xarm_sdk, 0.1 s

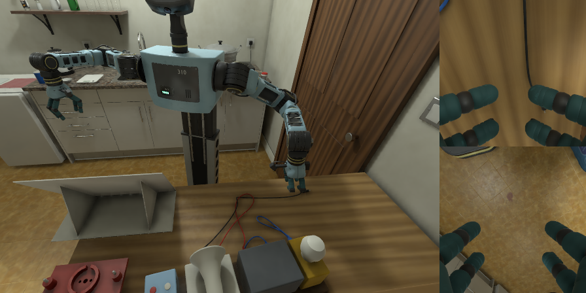R 235 -500 261, 0 -1 -100, 98 -22 0, 64, tips 19 -40 131, 19 40 131, -19 40 131, -19 -39 131. L 232 524 103, -2 14 -99, -98 -22 -1, 24, tips 19 20 109, 19 -20 109, -19 -20 109, -19 20 109. Base. Camera 815 388 697, -76 -22 -61, -29 96 2
right.set_servo_cartesian([235.0, -500.1, 260.8, 179.7, 0.3, 77.3])
right.set_gripper_position(485)
right.move_thumb(18.6, -39.9, 131.3)
right.move_index(18.6, 40.0, 131.1)
right.move_middle(-18.6, 40.2, 131.0)
right.move_ring(-18.6, -39.4, 131.5)
left.set_servo_cartesian([231.6, 524.0, 103.2, -179.3, 8.3, -77.3])
left.set_gripper_position(180)
left.move_thumb(18.6, 20.1, 108.8)
left.move_index(18.6, -19.7, 109.0)
left.move_middle(-18.6, -20.4, 108.9)
left.move_ring(-18.6, 19.5, 109.0)
base.move(0.0, 0.0, 0.0)

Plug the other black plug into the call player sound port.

right.set_servo_cartesian([235.2, -500.1, 260.9, 179.8, 0.4, 77.3])
right.move_thumb(18.6, -39.9, 131.2)
right.move_index(18.6, 40.0, 131.5)
right.move_middle(-18.6, 40.8, 130.6)
right.move_ring(-18.6, -39.7, 131.5)
left.set_servo_cartesian([178.1, 568.6, 100.2, -179.9, 9.8, -65.9])
left.set_gripper_position(179)
left.move_thumb(18.6, 19.4, 108.7)
left.move_index(18.6, -19.8, 108.9)
left.move_middle(-18.6, -20.6, 108.6)
left.move_ring(-18.6, 19.4, 109.1)
